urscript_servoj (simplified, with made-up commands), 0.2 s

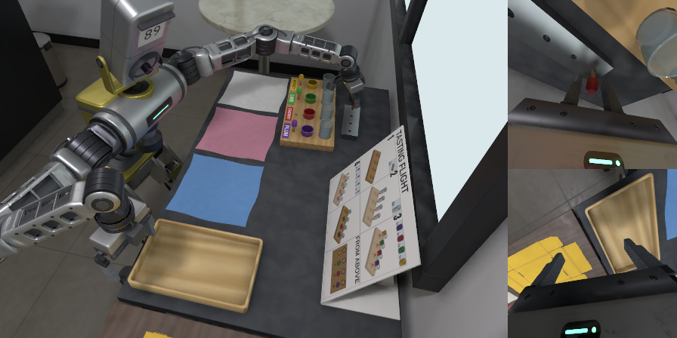R joints 146 84 -115 116 -70 115 -144, 305 -381 982, 0 0 -100, 0 100 0, 110. L joints 104 55 -116 48 96 -67 31, 569 564 839, 27 21 -94, -62 79 0, 35. Torso joints 272. Base. Camera 697 -627 1665, -28 62 -73, 90 43 1
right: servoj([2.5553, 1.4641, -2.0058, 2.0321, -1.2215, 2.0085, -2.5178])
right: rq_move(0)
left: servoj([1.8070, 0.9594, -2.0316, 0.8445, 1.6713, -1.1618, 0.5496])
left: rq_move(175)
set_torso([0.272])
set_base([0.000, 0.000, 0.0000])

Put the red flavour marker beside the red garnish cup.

left: rq_move(255)
set_base([0.000, 0.000, 0.0002])
